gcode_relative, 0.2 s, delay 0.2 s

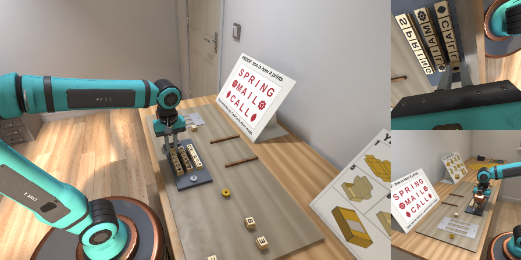R 376 140 885, 0 0 -100, -97 -24 0, 19. Camera 424 -503 1419, 6 81 -58, 100 -9 -2

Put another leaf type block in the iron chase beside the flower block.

G91 G1 X0.2 Y0.2 Z-3.7 A0.0 B0.0 C0.0 S13.1
